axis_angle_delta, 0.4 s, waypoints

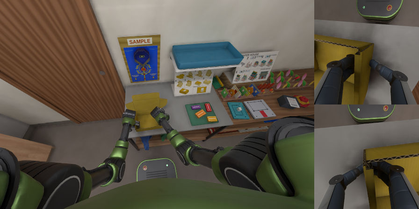R 477 -101 798, 0 5 -100, -3 100 5, 3, tips 0 -8 142, 12 12 145, -12 13 145. L 465 146 813, 2 -33 -94, -5 94 -33, 12, tips 0 13 142, 12 -16 145, -12 -16 146. Base. Head -6 57. Camera 102 -7 1725, 54 -5 -84, -10 -99 0

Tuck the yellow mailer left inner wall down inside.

right position: -0.1 -0.1 -0.2; rotation: -0.99 0.04 -0.11 0.6; gripper: 0.0; thumb: 0.0 2.6 -1.9; index: 0.0 -1.9 -0.7; middle: 0.0 -1.8 -0.8
left position: 0.1 0.1 0.1; rotation: -0.95 -0.20 0.25 0.2; gripper: 0.1; thumb: 0.0 -2.1 -0.9; index: 0.0 1.9 -0.8; middle: 0.0 2.2 -0.8
base: 0.0 0.0 0.0
head: 0.2 0.0
